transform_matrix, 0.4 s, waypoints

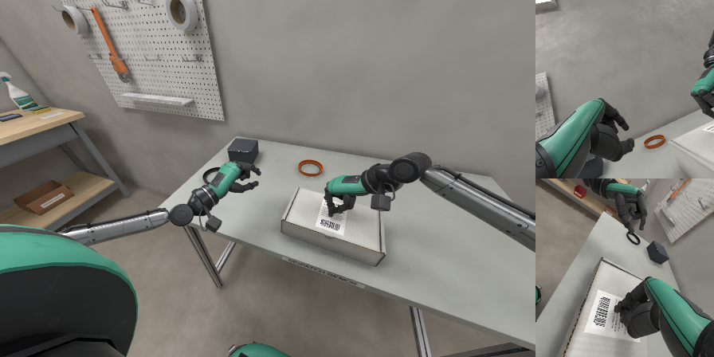R 491 -7 951, 1 0 -100, 29 96 0, 0, tips 14 47 118, 26 49 125, 4 47 125, -10 41 61, -21 40 55. L 478 229 1015, 73 -43 -53, -58 3 -82, 6, tips 15 -31 124, 16 -63 125, 7 -43 74, -10 -40 66, -22 -39 60. Base. Camera 116 34 1357, 70 30 -64, 38 -93 -3
right matrix: -0.956 0.293 0.007 0.491 0.293 0.956 0.000 -0.007 -0.007 0.003 -1.000 0.951; gripper: 0.000; thumb: 0.014 0.047 0.118; index: 0.026 0.049 0.125; middle: 0.004 0.047 0.125; ring: -0.010 0.041 0.061; little: -0.021 0.040 0.055
left matrix: -0.366 -0.576 0.731 0.478 -0.903 0.032 -0.428 0.229 0.223 -0.817 -0.531 1.015; gripper: 0.006; thumb: 0.015 -0.031 0.124; index: 0.016 -0.063 0.125; middle: 0.007 -0.043 0.074; ring: -0.010 -0.040 0.066; little: -0.022 -0.039 0.060
base: 0.000 0.000 0.000

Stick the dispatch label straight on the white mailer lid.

right matrix: -0.956 0.292 0.007 0.458 0.292 0.956 0.000 -0.006 -0.006 0.002 -1.000 0.943; thumb: 0.010 0.044 0.119; index: 0.028 0.052 0.126; middle: 0.003 0.047 0.125
left matrix: -0.364 -0.576 0.731 0.477 -0.904 0.030 -0.426 0.230 0.224 -0.817 -0.532 1.016; thumb: 0.016 -0.032 0.124; middle: 0.006 -0.043 0.074; ring: -0.010 -0.040 0.065
